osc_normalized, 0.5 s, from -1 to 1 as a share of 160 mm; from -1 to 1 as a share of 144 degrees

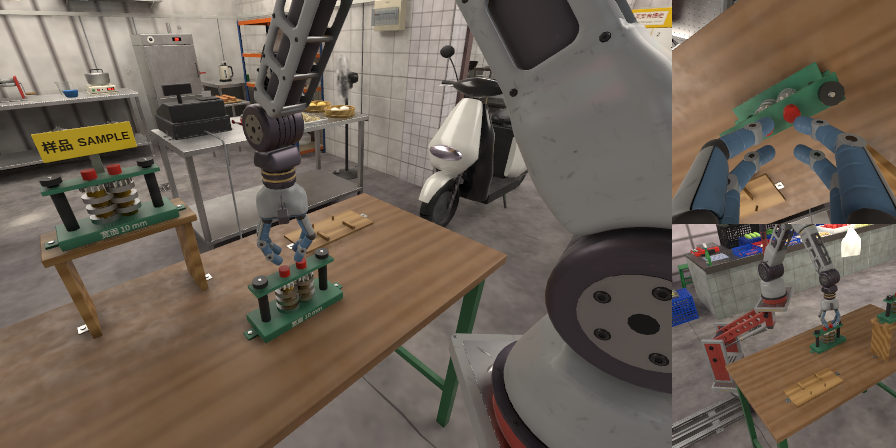R 631 -325 145, 0 -1 -100, 97 25 0, 21, tips 18 -18 146, 18 19 146, -18 19 146, -18 -19 146. Base. Camera 501 223 516, 5 -87 -49, -100 -5 -2

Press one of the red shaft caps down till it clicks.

[-0.114, -0.114, -0.016, 0.000, 0.000, 0.000, 0.90, 0.000, 0.048, 0.000, 0.000, -0.040, 0.000, 0.000, -0.042, 0.000, 0.000, 0.039, 0.000, 0.000, 0.000, 0.000]
